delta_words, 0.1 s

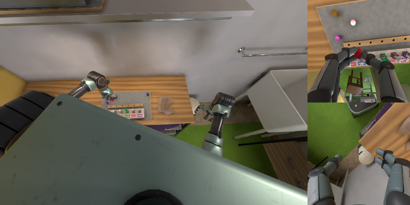R 342 702 234, 0 100 0, -76 0 65, 80, tips 0 -49 146, 12 48 146, -12 48 146. L -322 720 377, 0 100 -1, 99 0 -11, 9, tips 0 15 145, 12 -11 147, -12 -12 147. Base. Head 22 64. Camera 865, 0 90 43, 100 0 0

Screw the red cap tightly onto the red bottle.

R right 0 open 1t500500500i500500500m500500500 L left 20 near 35 tipnear 1 ccw 23 close 9t500489496i500509496m500509497 B500500500 E500500
